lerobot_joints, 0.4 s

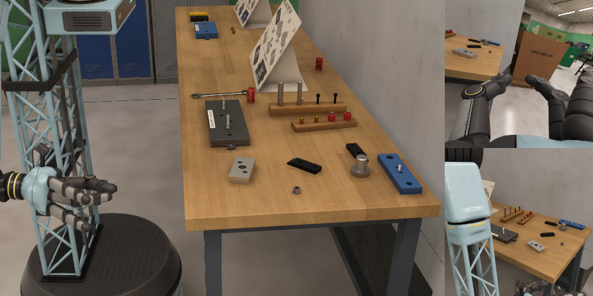R joints 96 78 -5 88 -96 -92 91, 226 -646 122, 100 -2 -7, 0 -98 21, 26, tips 0 -26 176, 30 122 159, 0 23 178, -30 122 159. Torso joints 733. Base. Camera 517 -1674 775, -2 88 -47, 100 2 -1
{"j1.pos": 96.2, "j2.pos": 77.8, "j3.pos": -4.6, "j4.pos": 88.4, "j5.pos": -95.8, "j6.pos": -92.0, "j7.pos": 91.3, "grip.pos": 17, "thumb_x.pos": 0.0, "thumb_y.pos": -25.8, "thumb_z.pos": 175.8, "index_x.pos": 30.3, "index_y.pos": 122.4, "index_z.pos": 159.1, "middle_x.pos": 0.0, "middle_y.pos": 23.1, "middle_z.pos": 177.8, "ring_x.pos": -30.3, "ring_y.pos": 122.4, "ring_z.pos": 159.1, "t1.pos": 733.0, "forward.pos": 0.0, "left.pos": 0.0, "turn_left.pos": 0.0}

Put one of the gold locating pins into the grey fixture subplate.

{"j1.pos": 96.2, "j2.pos": 77.5, "j3.pos": -4.7, "j4.pos": 88.7, "j5.pos": -95.8, "j6.pos": -92.0, "j7.pos": 91.3, "grip.pos": 17, "thumb_x.pos": 0.0, "thumb_y.pos": -26.2, "thumb_z.pos": 176.2, "index_x.pos": 30.3, "index_y.pos": 125.5, "index_z.pos": 156.0, "middle_x.pos": 0.0, "middle_y.pos": 23.9, "middle_z.pos": 178.6, "ring_x.pos": -30.3, "ring_y.pos": 125.5, "ring_z.pos": 156.0, "t1.pos": 692.6, "forward.pos": 0.0, "left.pos": 0.0, "turn_left.pos": 0.0}
